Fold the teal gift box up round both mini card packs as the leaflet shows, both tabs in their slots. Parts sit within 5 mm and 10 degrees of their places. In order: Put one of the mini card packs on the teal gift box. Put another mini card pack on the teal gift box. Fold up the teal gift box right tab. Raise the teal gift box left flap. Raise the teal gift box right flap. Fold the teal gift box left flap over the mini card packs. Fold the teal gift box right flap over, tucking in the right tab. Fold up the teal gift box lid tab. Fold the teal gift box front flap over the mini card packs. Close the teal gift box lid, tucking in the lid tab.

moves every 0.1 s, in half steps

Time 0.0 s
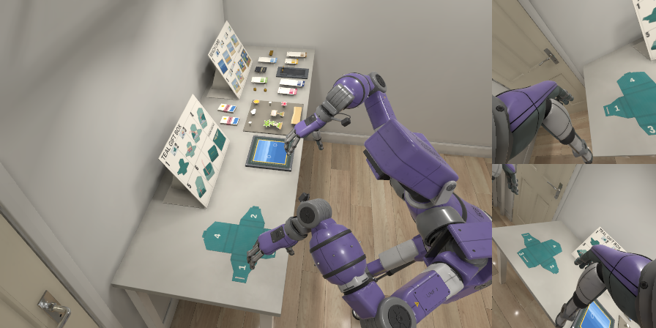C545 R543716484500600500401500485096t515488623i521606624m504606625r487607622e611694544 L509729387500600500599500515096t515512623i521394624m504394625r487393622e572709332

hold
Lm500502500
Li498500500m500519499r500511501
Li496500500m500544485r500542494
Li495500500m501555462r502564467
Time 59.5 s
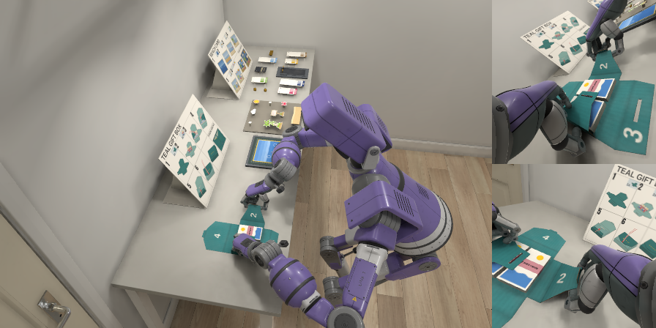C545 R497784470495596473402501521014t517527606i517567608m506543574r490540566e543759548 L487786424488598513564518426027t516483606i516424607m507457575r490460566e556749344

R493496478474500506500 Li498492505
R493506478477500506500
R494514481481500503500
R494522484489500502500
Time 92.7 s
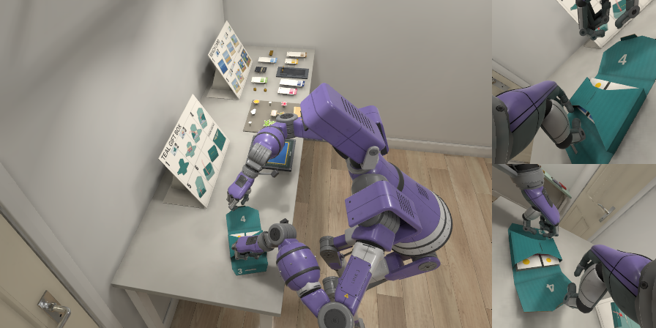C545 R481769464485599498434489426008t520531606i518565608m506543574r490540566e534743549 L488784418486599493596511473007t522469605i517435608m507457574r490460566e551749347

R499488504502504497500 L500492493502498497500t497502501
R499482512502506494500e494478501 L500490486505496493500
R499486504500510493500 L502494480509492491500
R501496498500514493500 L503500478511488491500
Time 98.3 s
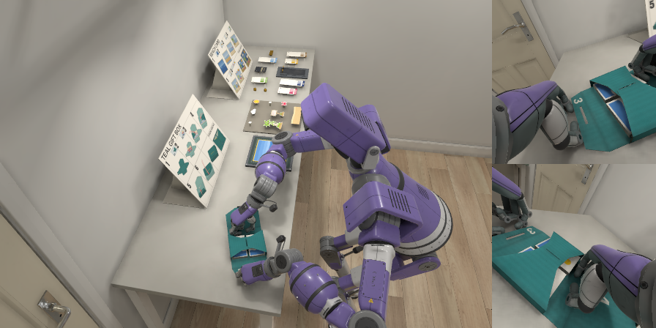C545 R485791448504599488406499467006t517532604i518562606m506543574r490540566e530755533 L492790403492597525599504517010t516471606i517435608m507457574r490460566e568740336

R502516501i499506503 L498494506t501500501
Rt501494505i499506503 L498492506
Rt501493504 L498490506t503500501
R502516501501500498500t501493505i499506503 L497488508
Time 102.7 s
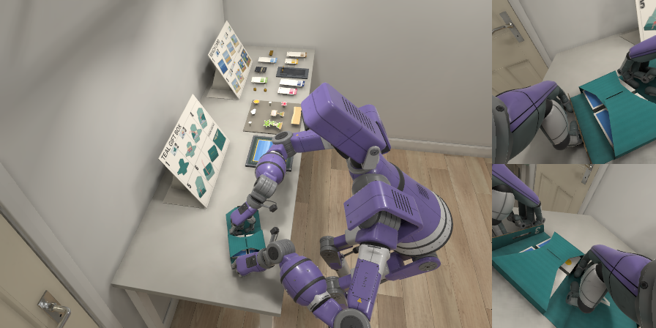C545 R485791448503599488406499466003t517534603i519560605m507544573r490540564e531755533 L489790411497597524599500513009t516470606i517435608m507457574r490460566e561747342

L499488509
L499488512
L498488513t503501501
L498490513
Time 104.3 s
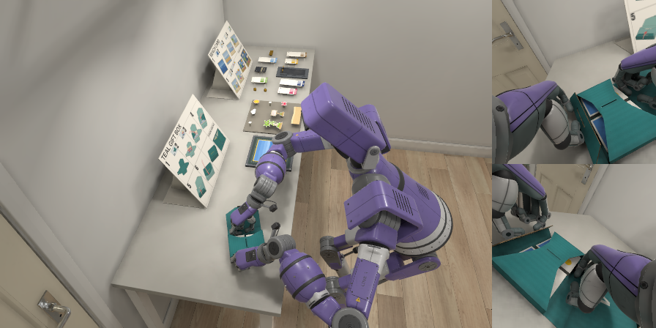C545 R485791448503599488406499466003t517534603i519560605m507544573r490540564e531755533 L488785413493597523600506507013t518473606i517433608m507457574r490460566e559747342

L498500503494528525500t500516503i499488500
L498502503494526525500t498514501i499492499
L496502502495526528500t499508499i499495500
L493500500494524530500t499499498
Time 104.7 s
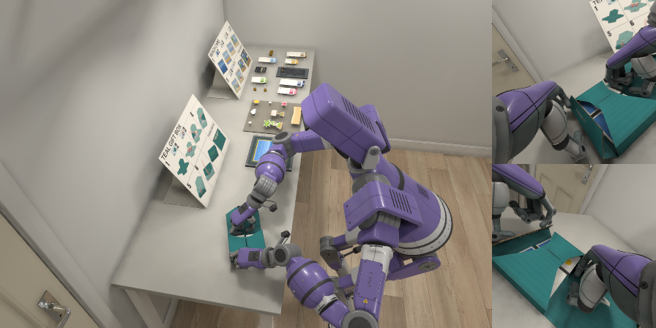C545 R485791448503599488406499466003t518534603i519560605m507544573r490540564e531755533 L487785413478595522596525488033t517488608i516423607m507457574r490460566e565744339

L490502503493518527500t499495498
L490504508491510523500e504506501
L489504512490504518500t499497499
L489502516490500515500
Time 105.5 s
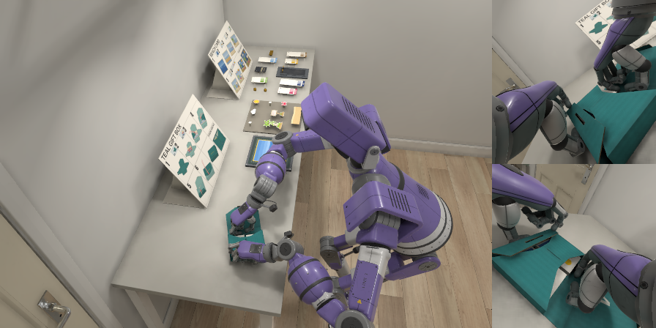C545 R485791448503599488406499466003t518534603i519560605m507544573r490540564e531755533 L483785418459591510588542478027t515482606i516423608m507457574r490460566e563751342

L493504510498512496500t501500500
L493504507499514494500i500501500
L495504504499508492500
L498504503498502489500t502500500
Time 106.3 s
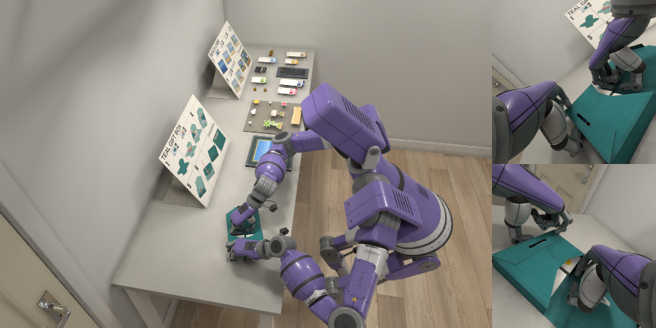C545 R485791448503599488406499466003t518534603i519560605m507544573r490540564e531755533 L483785419472596508591529472027t515482606i516423607m507457574r490460566e558750344

L500506500t503500500
hold
Lt504500500i500502501
hold
R502516501t500496503r500500501
R502504501t500495503i499505502 L500508500
R500488503501502498500t500494503i499506502m500500501r500500501 L500510500t504500500
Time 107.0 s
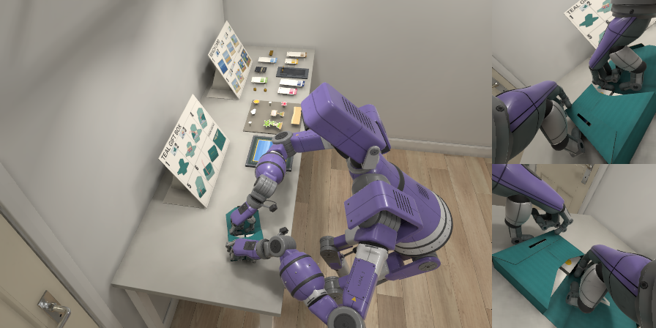C545 R485791448504599488406500466004t518533604i518561606m507544573r490540565e531754533 L483785419473596508592528472027t515483607i516423607m507457574r490460566e558750344

R499470504t500494502i499506502m500500502r500500501
R498454506502500501500t500497501 L502512501
R498444513504496505500e488466511
R499440519504492505500e490460518
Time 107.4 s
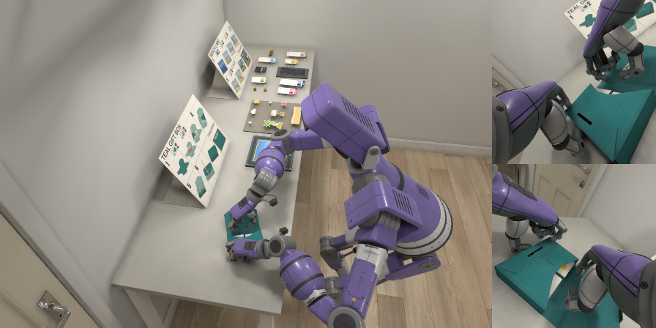C545 R485782449503599489406499466013t518528606i517567608m507544574r490540566e529750534 L482785419473596508592528472027t517482607i516423607m507457574r490460566e558750344

R498450528505490506500 Li500503501
R495466535507488507500
R491482555507484507500
R489492575507482507500
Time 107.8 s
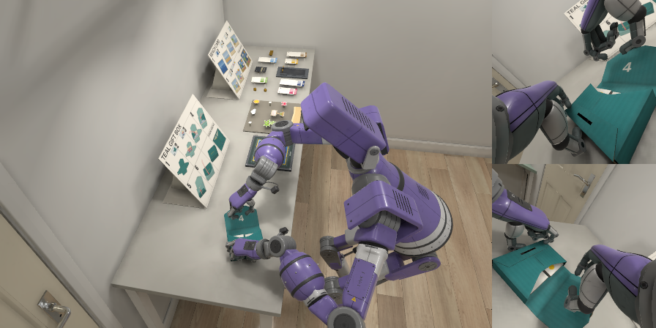C545 R484774458498600494410495457013t518527606i517567608m507544575r490540566e530744542 L482785419473596508592528472027t517482607i516423607m507457574r490460566e558750344

R489498582507484505500 Li500503502
R490502574505488503500 Lt502500500
R492520553500504500500
R495540538496520495500e523512523 Lt501500499i500503501
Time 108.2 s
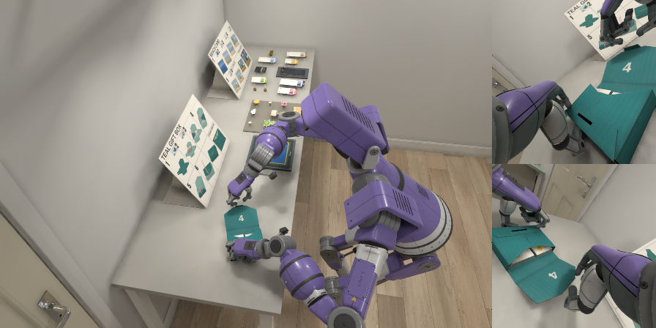C545 R482775473495600496413494451013t518527606i517567608m507544575r490540566e538743553 L482785420473596508592528472027t517483607i516423608m507457574r490460566e558750344

R498550528494530491500
R501550520491534491500
R501538508489534492500 L501512498
R502524497487532491500
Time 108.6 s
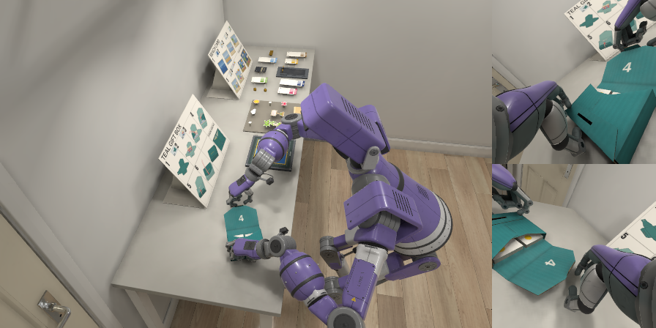C545 R482785477500600491404498473013t518527606i517567608m507544575r490540566e541748555 L482785420473596508592528472027t517483606i516423607m507457574r490460566e558750344

R504506473486526492500 Li500504502
R505494455482520495500
R506484450478510497500
R504482456476502496500 Lt500500499
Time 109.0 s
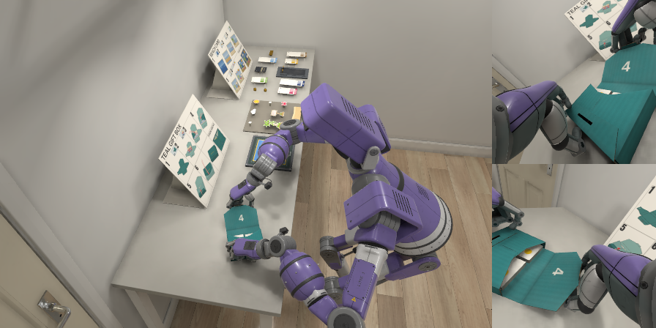C545 R484784469502597477401500488013t518527606i517567608m507544575r490540566e539752550 L482785420473596508592528472027t517483606i516424608m507457574r490460566e558750344

R504486459475500497500
R502492462475500497500e503510495 Li500503501
R504504463478500497500
R504516466484500499500 Lt500501500
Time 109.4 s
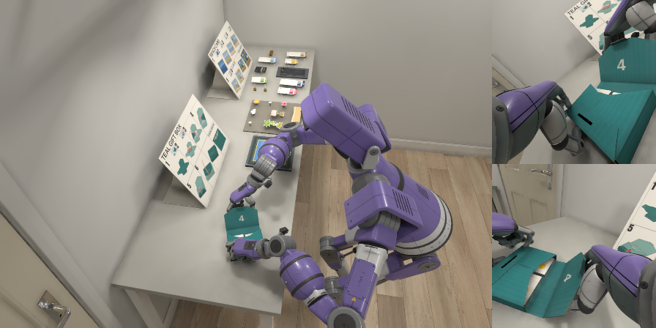C545 R485782460505592460401500488013t517527606i517567608m507544575r490540566e540755549 L482785420473596508592528472027t516482606i516424608m507457574r490460566e558750344

R503528471491500499500i500499500
R502534477498500499500
R502532480504500501500
R503528482510500502500
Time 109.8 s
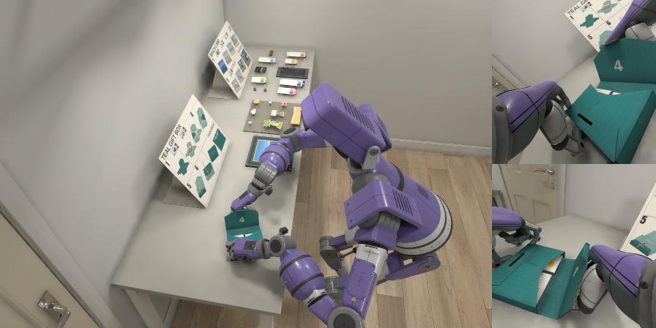C545 R485788455505591458401500488013t517527606i517566608m507544575r490540566e540760545 L482785420473596508592528472027t516483606i516424608m507457574r490460566e558750344

R501516484522500503500
R500506486529500503500
R500500486525500503500 Li500502501
R501496488513500502500i500501500 Lt501500500
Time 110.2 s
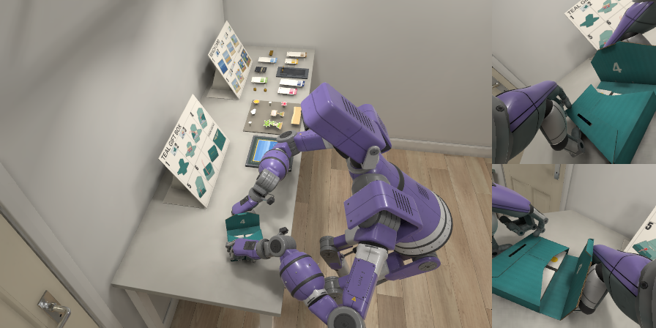C545 R486790453503596473401500488013t515527606i517566608m507544575r490540566e536759539 L482785419473596508592528472027t515483606i516424608m507457574r490460566e558750344

R500492490506500502500t503499500
R499488492t503499501
R500486490t504499501
R501484488 Lt502499500
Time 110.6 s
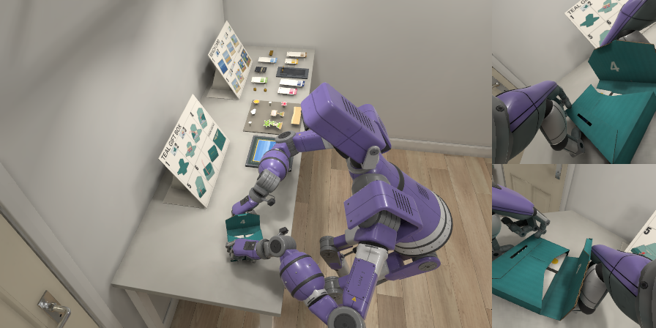C545 R486788453502597476401499488013t516527606i517566607m507544575r490540566e534758537 L482785419473596508592528472027t515483606i516424608m507457574r490460566e558750344

R501486488
R501488488t504500501
R500492490
R500494493e492490494
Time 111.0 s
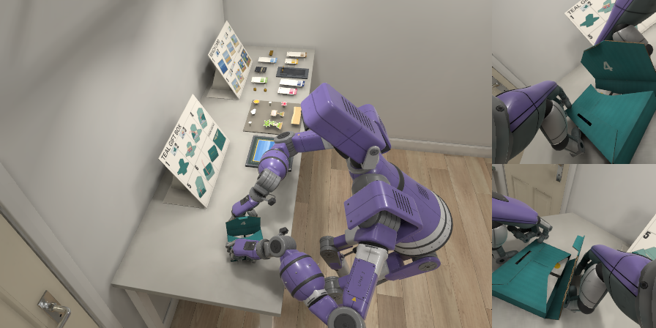C545 R486785451502597476401499488014t518527607i517567608m507544575r490540566e533757536 L482785419473596508592528472027t515482607i516424608m507457574r490460566e558750344

hold
R498498499 Lt503500500
hold
hold
hold
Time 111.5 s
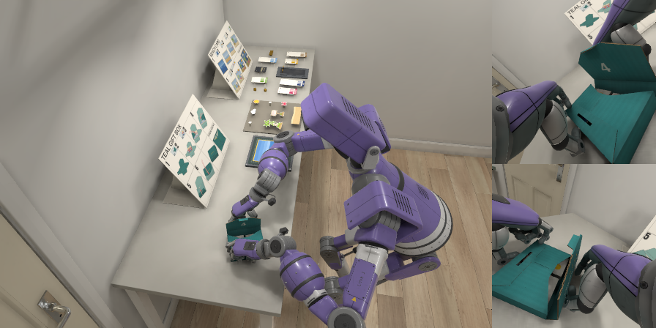C545 R486785450503597476401500488014t519527607i517567608m507544575r490540566e532756536 L482785419473596508592528472027t515482607i516424608m507457574r490460566e558750344

R500498500498492513500t500493501i499505500
R499496502499486526500t499489499i499509500
R500496503497482532500t499487499
R500496503497482532500t498490499 Li500502500
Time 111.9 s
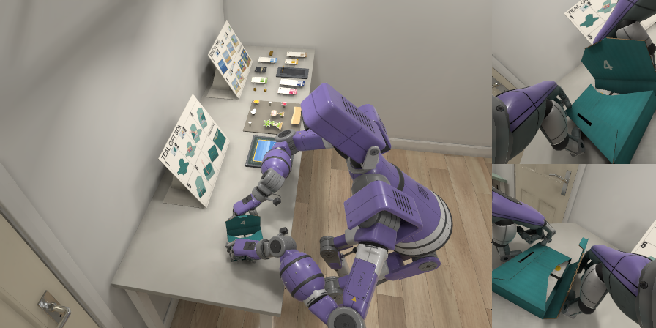C545 R485784450490596474403484480027t518518607i516575608m507544575r490540566e535757540 L482785419473596508592528472027t516482607i516424608m507457574r490460566e558750344

R500494500496482534500t499495499
R498492499497480532500t499501499i500501500 Lt503500499
R496492495497478532500t500503499
R495492494498478530500e516498523 Li500503501
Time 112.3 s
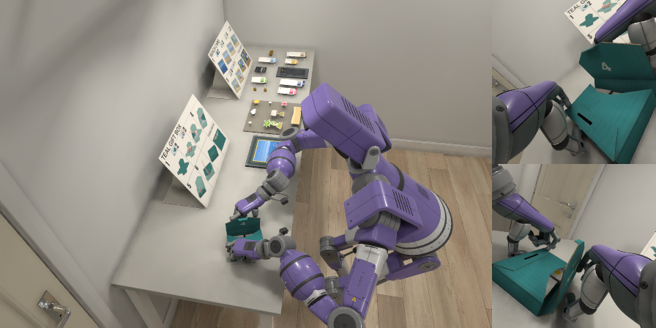C545 R484782450471591469414462467029t517516607i516576608m507544575r490540566e540759545 L482785419473596508592528472027t517482606i516423607m507457574r490460566e558750344

R496494492500474524500
R494498491501468516500 Li500503502
R492500490502464511500t500501500
R492502490503464507500 Lt502501500
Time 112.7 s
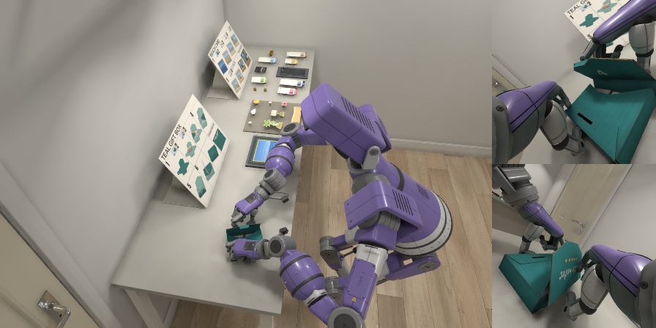C545 R483781448466587463430451449028t517517607i516576608m507544575r490540566e541755550 L482785419473596508592528472027t517482606i516423607m507457574r490460566e558750344

R492502490503466507500
R492504490503470507500 Li500503502
R495506489503476507500
R496508488504484505500
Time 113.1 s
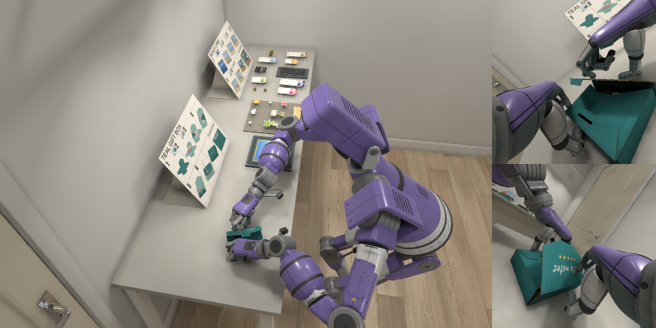C545 R482782445470586458445449434027t517518607i516576607m507544575r490540566e538748551 L482785419473596508592528472027t517483607i516424607m507457574r490460566e558750344

R499510487505496503500
R501508488506508499500 Lt501500500
R504508491508520496500 Li500502502
R504504491509528494500
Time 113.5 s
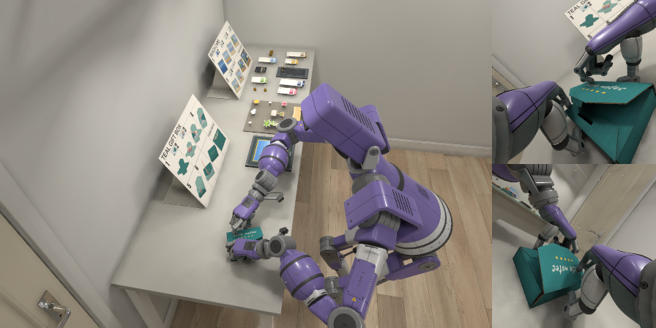C545 R482783443469587463443451434028t517518607i516577607m507544575r490540566e537750548 L482785419473596508592528472027t517483607i516424607m507457574r490460566e558750344

R505504493507530493500
R503502495506528495500e492520473
R502502497505520496500i500499500
R501500496501512498500
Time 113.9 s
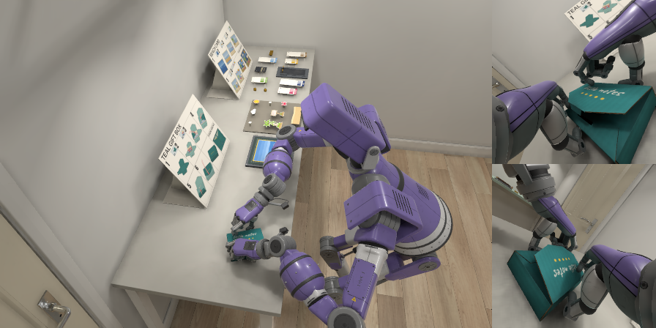C545 R483784443466590473429457444028t515518607i516577607m507544575r490540566e536755543 L482785419473596508592528472027t517483607i516424608m507457574r490460566e558750344

hold
Lt500499500
R501502498501500498500 Lt500499499
hold
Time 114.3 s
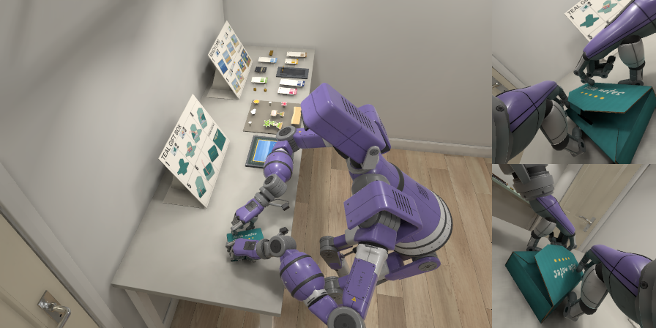C545 R483784443466590474428457446028t515517607i516576607m507544575r490540566e536756542 L482785419473596508592528472027t516483607i516424608m507457574r490460566e558750344

Li500501501
R500500497500500500500t503500499
hold
R501502498501502498500 Li500501502
R500502500502502497500t503500499 Lt501501500
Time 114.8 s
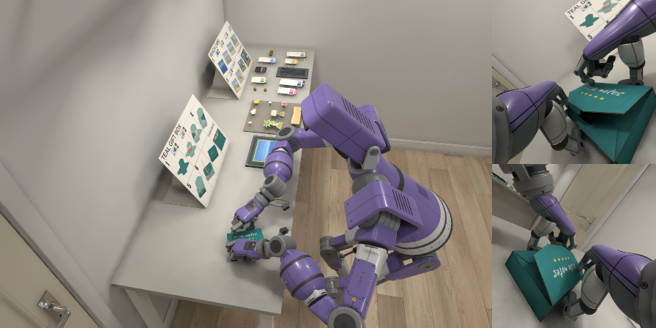C545 R483784443466591475427458446027t516518606i516576607m507544575r490540566e536756542 L482785419473596508592528472026t516482606i516424607m507457574r490460566e558750344

R500502500503504495500
R499502502503504495500
R500502500502504497500t502499500
R499502502502504497500i500499501
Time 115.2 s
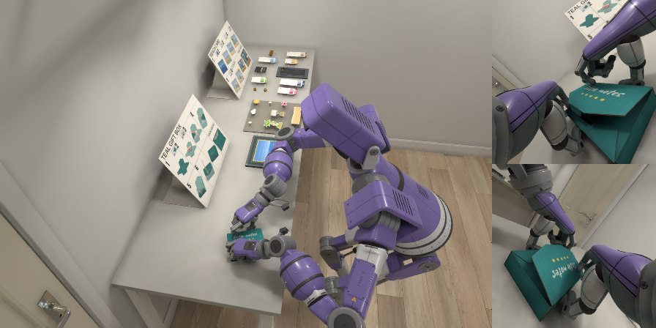C545 R483784444468592478425461447027t517518606i516576607m507544575r490540566e535755541 L482785419473596508592528472026t516482606i516424607m507457574r490460566e558750344

Lt501501500
hold
R500504500t500499500
hold
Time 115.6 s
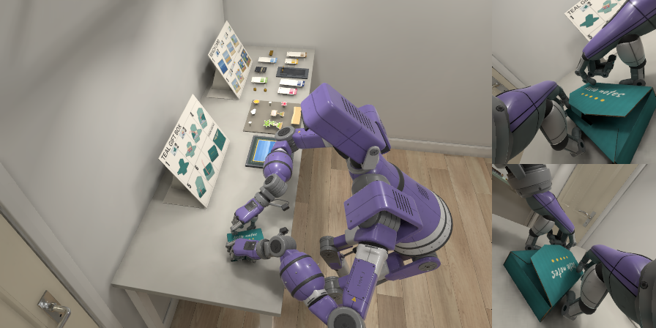C545 R484784444468592479424462448027t518517606i516576608m507544575r490540566e534755541 L482785419473596508592528472027t516483606i516424607m507457574r490460566e558750344

Rt499499500
hold
R497502500501500498500t499500500
R499502502
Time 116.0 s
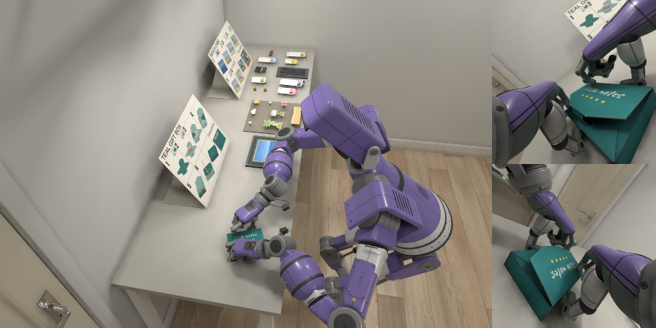C545 R484784444469593479424462448028t517517607i516576608m507544575r490540566e534755541 L482785419473596508592528472027t516483606i516424607m507457574r490460566e558750344

R498502503501500498500
R499504504
R498504503501500498500
R498504503502500497500
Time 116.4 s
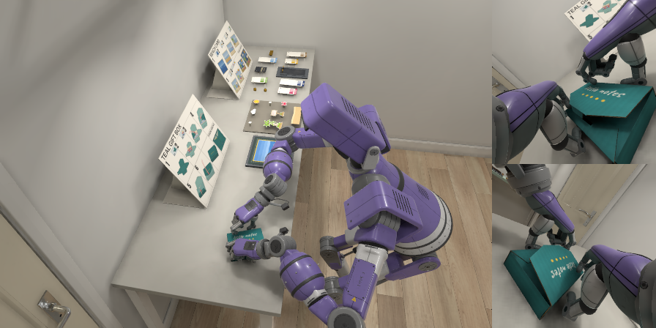C545 R484784444469593479424463447028t517517607i516576608m507544575r490540566e534754541 L482785419473596508592528472027t516483606i516424607m507457574r490460566e558750344

R498504503i499500500
R498504503
hold
Li499500502
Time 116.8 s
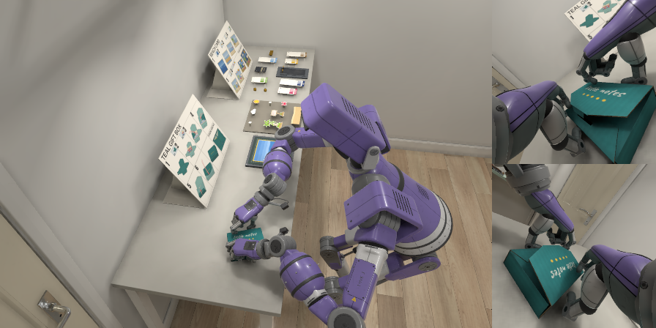C545 R484784445470593480423464447028t517517607i516576608m507544575r490540566e534754541 L482785419473596508592528472027t516483606i516424607m507457574r490460566e558750344

hold
Lt501500500
Li500500502
hold
R499504502501500498500
R498504503
R498504503502500497500
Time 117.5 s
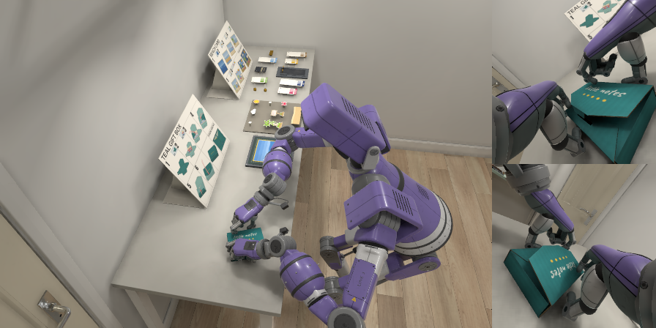C545 R484784445471593480423464447028t517517607i516577608m507544575r490540566e534754541 L483785419473596508592528472027t516483606i516424607m507457574r490460566e558750344

R498504503i500499500
R498504503501502498500
hold
hold
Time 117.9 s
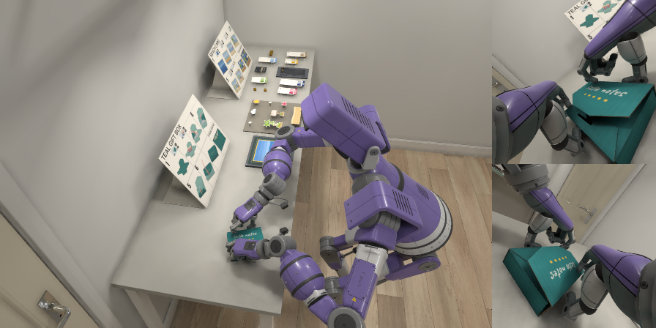C545 R484784445471594481422465447028t517517607i516576607m507544575r490540566e534754541 L483785419473596508592528472027t516483606i516424607m507457574r490460566e558750344

hold
R499502502501500498500
hold
R499504502501500498500
hold
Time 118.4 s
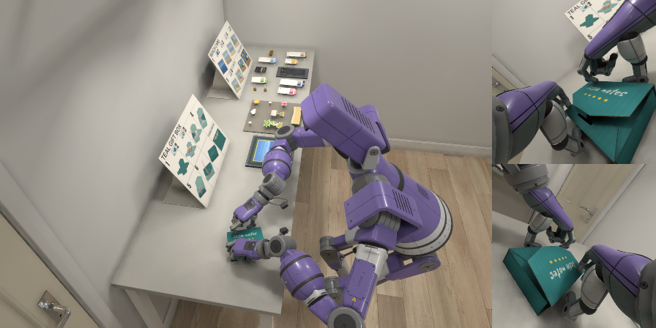C545 R484784446472594481422466447028t517517607i516577607m507544575r490540566e534753541 L483785419473596508592528472027t516483606i516424607m507457574r490460566e558750344

hold
R497506500 Lt501500501
R497506500501500498500
R498506499
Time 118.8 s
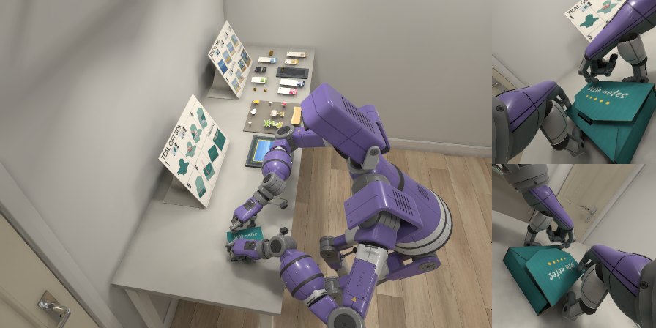C545 R483785446473594481422467447028t517517607i516576607m507544575r490540566e534753541 L483785419473596508592528472027t516483607i516424607m507457574r490460566e558750344

R498506499501500498500 Lt501500500
R501506498502500497500
R501508498
R500508497502502497500 Lt501500499
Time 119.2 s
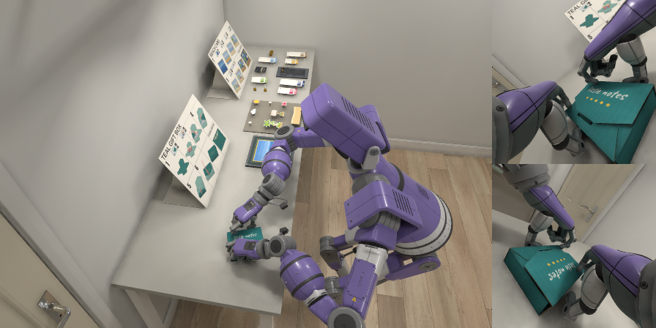C545 R484785445473595482422468447028t517517607i516577607m507544575r490540566e533753541 L483785419473596508592528472027t516483607i516424607m507457574r490460566e558750344

R500508497502502497500
hold
hold
R500506500i500499502 L501508498i499500502
R500502500 L500506497
